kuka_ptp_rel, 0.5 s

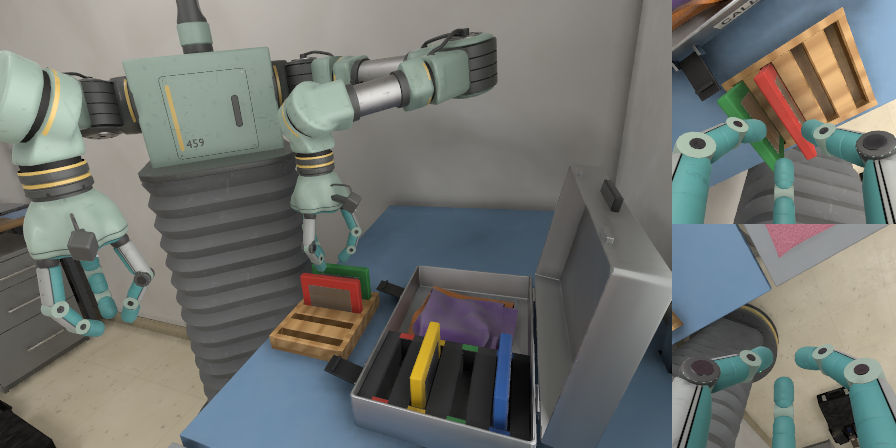R joints 105 33 -109 103 -107 92 -42, 493 -154 977, -1 0 -100, -16 -99 0, 22, tips 0 -19 146, 16 10 147, -17 9 147. L joints 91 38 -101 132 -126 98 23, 360 143 921, 0 0 -100, 75 -67 0, 34, tips 0 25 146, 22 -13 147, -22 -13 147. Torso joints 376. Base. Camera 943 16 1204, -91 23 -35, 29 95 -11

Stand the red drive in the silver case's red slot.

L: PTP_REL {A1 -2.18, A2 -0.20, A3 -1.45, A4 -0.94, A5 -2.42, A6 -1.39, A7 0.09}
L: GRIP(34.6)
